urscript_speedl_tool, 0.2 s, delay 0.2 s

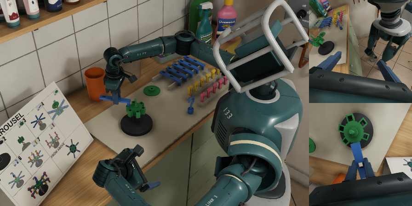R -161 949 1194, 0 100 2, -23 2 -97, 21. L -27 906 782, 53 59 61, 48 38 -79, 110. Base. Camera 1091, 0 63 78, 100 0 0

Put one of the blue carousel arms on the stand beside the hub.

speedl(in_tool([-0.001, 0.000, 0.020, 0.00, 0.00, 0.00]), a=5) # right
rq_move(255) # right
speedl(in_tool([0.000, 0.000, 0.000, 0.00, 0.00, 0.00]), a=5) # left
rq_move(0) # left
set_base([0.000, 0.000, 0.00])
